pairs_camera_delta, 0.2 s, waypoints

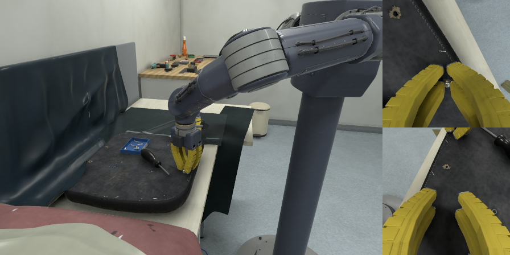R -7 57 1061, 1 89 -46, -100 -2 -5, 31. L -16 143 890, 2 91 42, 79 24 -56, 4. Camera 563, 1 -92 -39

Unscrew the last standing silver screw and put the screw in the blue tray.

R: position x=+0 y=+5 z=+2 rotation rx=+0.1 ry=+0.3 rz=-0.5 grip=-1 | L: position x=-7 y=+2 z=+4 rotation rx=+0.8 ry=-28.1 rz=-11.9 grip=-4
